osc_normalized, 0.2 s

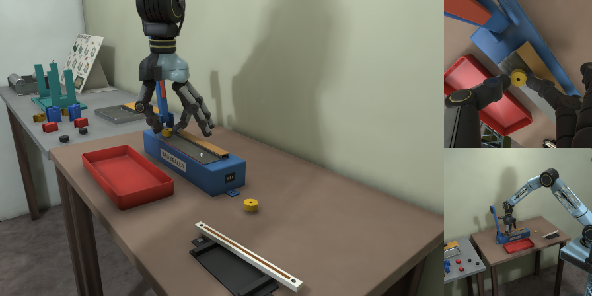R 754 196 99, 0 1 -100, 51 -86 0, 24, tips 0 -24 175, 30 104 172, 0 23 177, -30 104 172. Camera 171 -388 355, 76 54 -36, 58 -81 1

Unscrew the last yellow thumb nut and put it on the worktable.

[0.003, 0.002, 0.002, -0.001, -0.001, -0.554, 0.69, 0.000, -0.007, 0.000, 0.000, 0.000, 0.000, 0.000, 0.000, 0.000, 0.000, 0.000, 0.000]
